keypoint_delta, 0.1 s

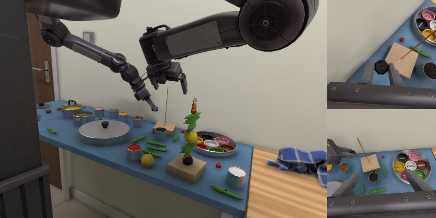R 35 122 735, 30 72 62, 90 0 -44, 110. L -29 264 958, 60 79 11, 18 0 -98, 31. Base. Camera 1188, 2 27 96, 100 -7 0

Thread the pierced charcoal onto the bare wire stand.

R500500500 L505456474501500499506500491
